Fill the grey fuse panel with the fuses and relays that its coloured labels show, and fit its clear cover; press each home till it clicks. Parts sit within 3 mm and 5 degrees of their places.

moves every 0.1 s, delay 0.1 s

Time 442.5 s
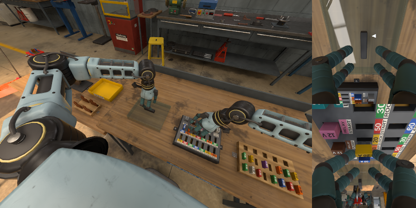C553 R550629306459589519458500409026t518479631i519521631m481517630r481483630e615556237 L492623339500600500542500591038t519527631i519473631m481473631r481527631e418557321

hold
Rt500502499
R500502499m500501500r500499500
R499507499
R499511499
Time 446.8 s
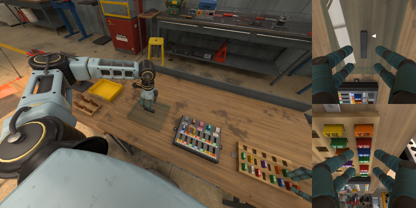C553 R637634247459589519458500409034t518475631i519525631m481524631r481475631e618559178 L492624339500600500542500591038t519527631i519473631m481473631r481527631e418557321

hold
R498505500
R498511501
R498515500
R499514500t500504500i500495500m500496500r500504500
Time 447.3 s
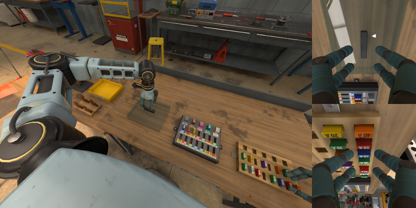C553 R637637248459589519458500409034t518475631i519525631m481524631r481475631e618560179 L492624339500600500542500591038t519527631i519473631m481473631r481527631e418557321

R499510499
Rt500502500i500498500m500499500r500501500
R498502499t500507498i500488496m500489497r500511497
R499498500t500515494i500476490m500477491r500523491
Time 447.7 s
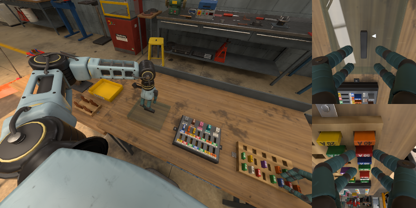C553 R637640247459589519458500409026t518479631i519521631m481520630r481480630e618560180 L492624339500600500542500591038t519527631i519473631m481473631r481527631e418557321

R499489500t500520492i500470486m500471487r500529487
R498476500t500517493i500474488m500482491r500518491
R492461504t500514495i500477491m500493497r500507497
R484454510t500511497i500482494m500498500r500502500
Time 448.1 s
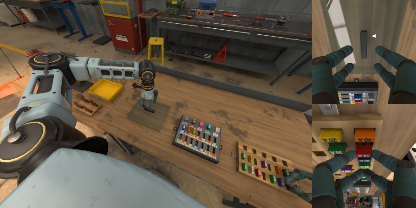C553 R636633248459589519458500409023t518481630i519520630m481506625r481494625e617559178 L492624339500600500542500591038t519527631i519473631m481473631r481527631e418557321

R469463520t500508498i500486496m500501501r500498501
R455478529t500506499i500489497m500504502r500496502
R447491535t500505500i500492498m500506503r500494503
R444497537t500504500i500494499m500507503r500493503
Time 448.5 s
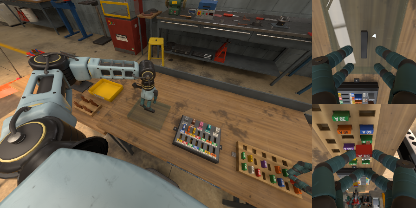C553 R626624255460589519458500409024t518480630i519520631m481508627r481491627e617558177 L492624339500600500542500591038t519527631i519473631m481473631r481527631e418557322

R443499538t500503499i500495499m500507502r500494502
R443499538t500502499i500496499r500495501
R443500537i500496499m500504501r500496501
R443500537i500497499m500503501r500496501
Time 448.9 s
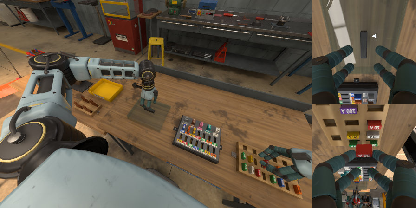C553 R606624269459590518458500409026t518479631i519521631m481515630r481485630e620559185 L492624339500600500542500591038t519527631i519473631m481473631r481527631e418557321

R443500537i500495498m500501500r500499500
R443499538t500504499i500493498m500498499r500502499
R443499538t500505499i500491498m500496499r500505499
R443500538t500507498i500490497m500494498r500506498
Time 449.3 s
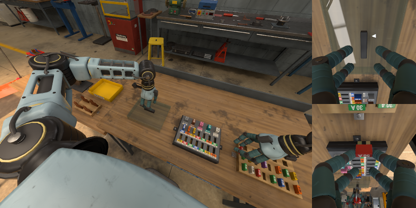C553 R587623282459589518458500409025t518479631i519521631m481516630r481484630e623560200 L492624339500600500542500591038t519527631i519473631m481473631r481527631e418557321

R443500537i500490497
R443500537t500505499i500492498m500499500r500501500
R445503536t500504499i500494498m500503501r500498501
R450508533t500503500i500495499m500504502r500496502
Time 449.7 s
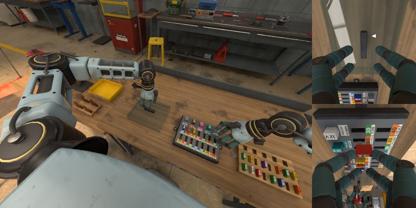C553 R565624297459589518458500409025t518480631i519520631m481512629r481488629e621562219 L492624339500600500542500591038t519527631i519473631m481473631r481527631e418557321

R464514523t500502499i500496499m500505501r500495501e487477547
R479517512i500497499m500504501r500496501e490475532
R494513504t500502500r500497501e495482516
Rt500503500i500495499m500501500r500499500e497496504
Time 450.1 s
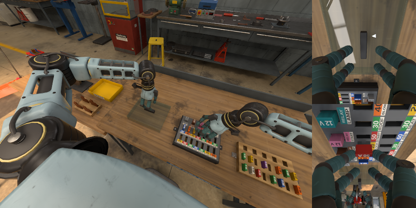C553 R556629303459589519458500409026t518479631i519521631m481517630r481483630e618557231 L492624339500600500542500591038t519527631i519473631m481473631r481527631e418557321

R501502499t500506498i500491497m500495498r500505498
hold
Rt500505498i500492498m500497499r500503499
Rt500504499i500493498
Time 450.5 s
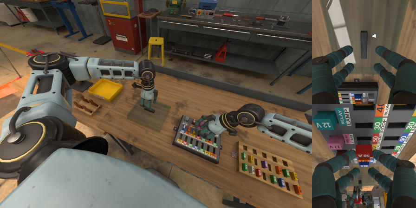C553 R556629303459589519458500409025t518480630i519521631m481513629r481487629e618556231 L492624339500600500542500591038t519527631i519473631m481473631r481527631e418557321

Rt500505499i500492498
R500500498
R501500498
hold
Rt500504500i500493499m500501501r500499501
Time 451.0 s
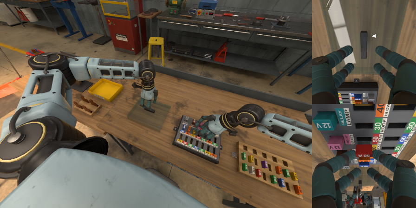C553 R556629303459589519458500409025t518480631i519521631m481513629r481487629e618556231 L492624339500600500542500591038t519527631i519473631m481473631r481527631e418557321

Ri500494499m500502501r500498501
Rt500503499i500495499m500502501r500498501
Rm500503501r500497501
R499502499t500502499i500496499r500497501
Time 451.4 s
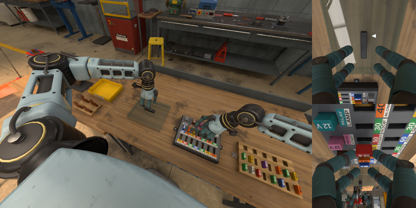C553 R556629303459589519458500409025t518480631i519521631m481515630r481485630e618556231 L492624339500600500542500591038t519527631i519473631m481473631r481527631e418557321

R499508499i500497499m500503501
R499512499t500502500
R500514499r500498500
R500512498t500501500i500498500r500499500
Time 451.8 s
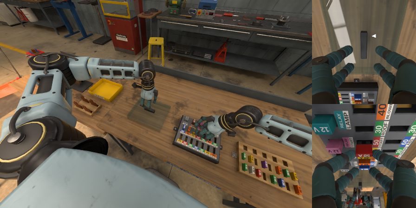C553 R556633303459589519458500409026t518479631i519521631m481518631r481482630e617558232 L492624339500600500542500591038t519527631i519473631m481473631r481527631e418557321

R500509499t500500499i500499500m500499500r500501500
R500505499t500498500i500502500m500501500r500499500
Rt500496500i500504500m500504500r500496500
R500495498t500496500
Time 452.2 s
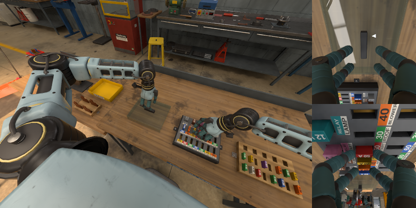C553 R556635303459589519458500409030t518477631i519523632m481519631r481481630e617559233 L492624339500600500542500591038t519527631i519473631m481473631r481527631e418557321

R500485498t500498500m500505500r500495500
R510479493m500504500r500496500
R527479484
R543485475i500500499m500502500
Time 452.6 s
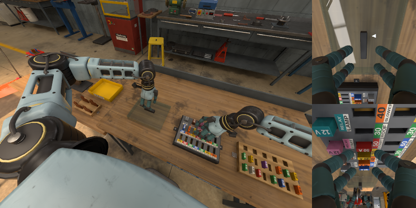C553 R560630301459589519458500409034t518475631i519526632m481524631r481476631e619557228 L492624339500600500542500591038t519527631i519473631m481473631r481527631e418557321

R552492469
R556497467
R556500467
R556500468
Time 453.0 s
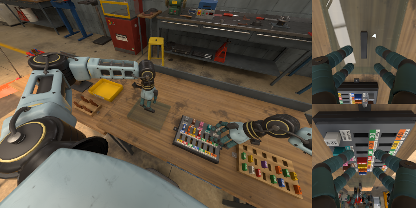C553 R580628290459589520458500409034t518475631i519525631m481525631r481476631e623557210 L492624339500600500542500591038t519527631i519473631m481473631r481527631e418557321

R556500468
R554502468
R552507469
R542512475
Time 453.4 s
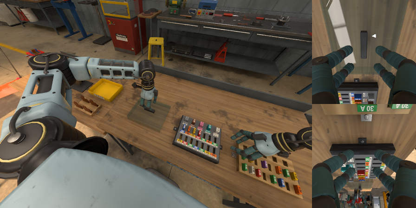C553 R597629280458589520458500409034t518475631i519525631m481525631r481476631e623558196 L492624339500600500542500591038t519527631i519473631m481473631r481527631e418557321

R528516484
R514515492e501499501
hold
R500503499
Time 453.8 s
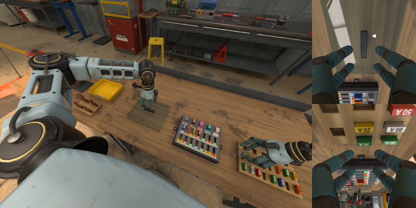C553 R604634276458589519458500409034t518475631i519525631m481525631r481476631e622559193 L492624339500600500542500591038t519527631i519473631m481473631r481527631e418557321

hold
hold
hold
R499506499
